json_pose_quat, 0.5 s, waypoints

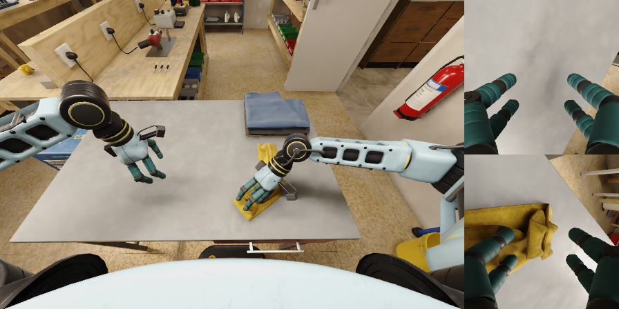R 296 -60 166, -34 49 -80, -46 66 59, 62, tips 18 -39 131, 19 39 131, -19 39 131, -19 -39 131. L 357 229 266, 0 -14 -99, -94 -34 5, 58, tips 19 37 131, 19 -37 131, -19 -37 131, -19 38 131. Base. Head 0 55. Camera 125 0 661, 57 0 -82, 0 -100 0
{"right": {"position": [0.296, -0.060, 0.166], "rotation": [0.096, 0.287, -0.905, -0.298], "gripper": 0.062, "thumb": [0.018, -0.039, 0.131], "index": [0.019, 0.039, 0.131], "middle": [-0.019, 0.039, 0.131], "ring": [-0.019, -0.039, 0.131]}, "left": {"position": [0.357, 0.229, 0.266], "rotation": [0.057, 0.818, -0.571, 0.041], "gripper": 0.058, "thumb": [0.019, 0.037, 0.131], "index": [0.019, -0.037, 0.131], "middle": [-0.019, -0.037, 0.131], "ring": [-0.019, 0.038, 0.131]}, "base": [0.000, 0.000, 0.000], "head": [-0.001, 0.959]}

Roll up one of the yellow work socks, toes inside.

{"right": {"position": [0.305, -0.074, 0.177], "rotation": [0.088, 0.289, -0.911, -0.279]}, "left": {"thumb": [0.019, 0.038, 0.131], "index": [0.019, -0.038, 0.131], "middle": [-0.019, -0.038, 0.131]}}
